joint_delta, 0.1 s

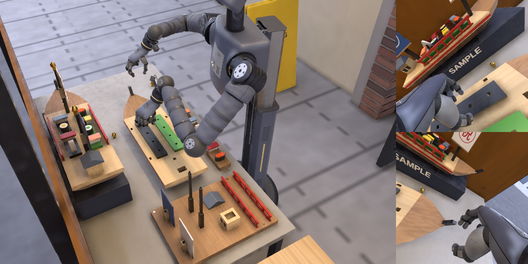R joints 12 68 -12 137 48 -80 47, 431 -301 184, 0 0 -100, 100 0 0, 42, tips 15 19 124, 24 76 125, 7 75 126, -10 40 66, -21 39 60. L joints 45 15 -67 116 11 -112 81, 456 16 111, 0 0 -100, -97 -22 0, 30, tips 15 -15 125, 15 -76 126, 7 -44 74, -10 -40 66, -21 -39 59. Torso joints 725. Base. Camera 564 1299 1205, -19 -72 -67, -96 27 -1

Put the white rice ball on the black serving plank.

R501499499501500499500501t500500500i500500500m500500500r500500500l500500500 L510490491490504499509489t500491500i500506500m500500500r500500500l500500500 B500500500
